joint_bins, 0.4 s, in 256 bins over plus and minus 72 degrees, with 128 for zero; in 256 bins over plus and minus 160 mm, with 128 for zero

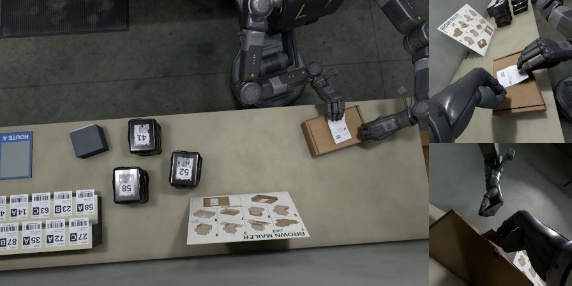R joints 60 23 -96 113 -48 -90 83, 505 -7 99, 91 -5 -41, 41 19 89, 0, tips 15 40 124, 21 52 125, 4 52 125, -13 47 122, -27 50 109. L joints 87 21 -70 55 108 -81 -40, 575 70 131, -21 -5 -98, -24 97 0, 0, tips 14 -42 123, 21 -52 126, 4 -53 125, -12 -51 122, -28 -53 110. Torso joints 267. Base. Camera 635 -585 1339, -15 4 -99, 31 95 0

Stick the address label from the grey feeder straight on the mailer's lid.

126 122 130 125 127 120 123 0 128 128 128 128 128 128 128 128 128 128 128 128 128 128 128 128 128 128 128 128 128 128 0 128 128 128 128 128 128 128 128 128 128 128 128 128 128 128 128 128 128 128
